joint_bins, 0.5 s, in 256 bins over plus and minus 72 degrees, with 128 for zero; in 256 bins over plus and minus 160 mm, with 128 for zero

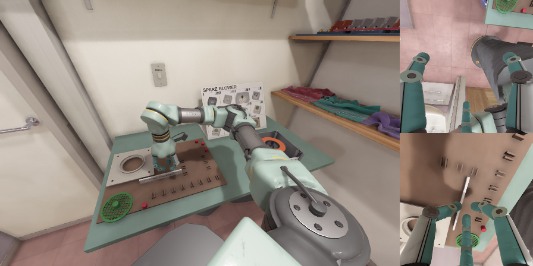R joints 83 44 -75 114 -135 126 62, 452 -205 89, 0 0 -100, -79 61 0, 21, tips 0 -19 147, 16 9 147, -16 9 146. L joints 131 54 -83 116 -108 148 -65, 319 266 346, 0 0 -100, 22 -98 0, 142, tips 0 82 147, 71 -41 147, -71 -41 147. Torso joints 327. Base. Head -42 36. Camera 91 -58 528, 60 -54 -59, -67 -74 0

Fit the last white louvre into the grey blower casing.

126 122 124 122 127 121 116 39 128 128 128 128 128 128 128 128 128 128 128 128 128 128 128 128 255 128 128 128 128 128 128 128 128 128 128 128 128 128 128 128
